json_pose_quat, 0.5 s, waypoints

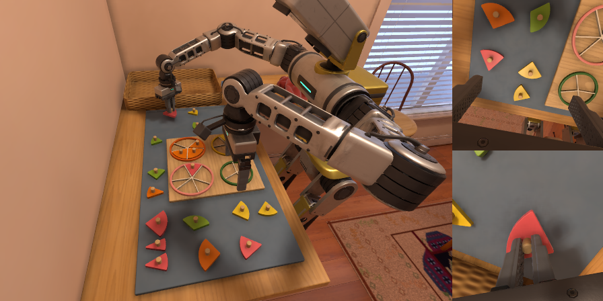R 540 -342 900, 0 0 -100, 78 63 0, 11. L 400 238 1077, 0 0 -100, 0 -100 0, 110. Base. Camera 531 640 1497, -19 -73 -66, -97 22 4
{"right": {"position": [0.540, -0.342, 0.900], "rotation": [0.000, -0.429, -0.903, 0.000], "gripper": 0.011}, "left": {"position": [0.400, 0.238, 1.077], "rotation": [0.000, 1.000, 0.000, 0.000], "gripper": 0.110}, "base": [0.000, 0.000, 0.000]}

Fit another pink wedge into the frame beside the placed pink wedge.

{"right": {"position": [0.537, -0.248, 0.932], "rotation": [-0.001, -0.134, -0.991, 0.000], "gripper": 0.000}, "left": {"position": [0.400, 0.238, 1.076]}}
